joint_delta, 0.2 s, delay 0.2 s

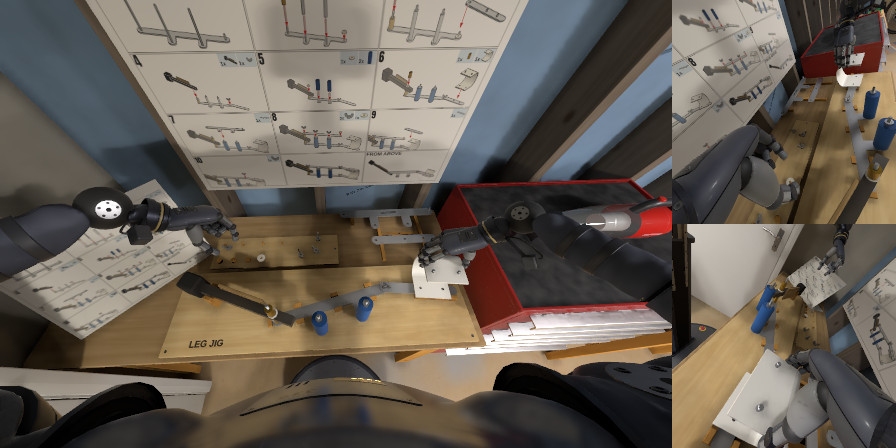R joints 27 72 -48 99 111 -63 -76, 397 -323 142, -6 4 -100, 9 100 3, 96, tips 15 -13 122, 21 108 123, 4 108 125, -12 107 121, -28 100 105. L joints 62 81 -77 117 104 -44 -16, 424 258 251, -15 -20 -97, -71 70 -3, 22, tips 15 -21 125, 15 -73 126, 6 -43 74, -10 -40 66, -22 -39 59. Torso joints 854. Base. Camera 124 -4 725, 59 -3 -80, -4 -100 0

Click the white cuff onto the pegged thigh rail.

R497501499508496506505495t498518503i499488504m501491501r500493501l500501499 L500500500500500500500499t500501500i500500500m500500500r500500500l500500500 B500500500
